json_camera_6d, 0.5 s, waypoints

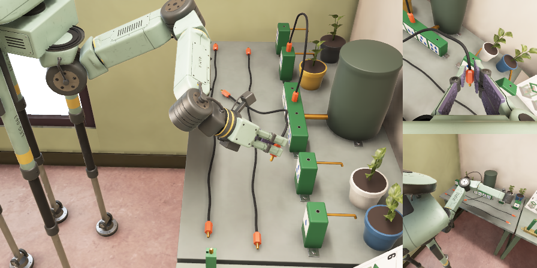R 171 23 1075, 78 29 55, 46 32 -83, 16. Base. Camera 905, -1 -74 -67
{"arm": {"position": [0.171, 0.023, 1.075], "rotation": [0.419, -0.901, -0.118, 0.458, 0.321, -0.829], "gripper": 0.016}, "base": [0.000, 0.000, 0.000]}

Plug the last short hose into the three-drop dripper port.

{"arm": {"position": [0.224, 0.011, 1.075], "rotation": [0.165, -0.807, -0.568, 0.273, 0.590, -0.760], "gripper": 0.000}, "base": [0.000, 0.000, 0.000]}
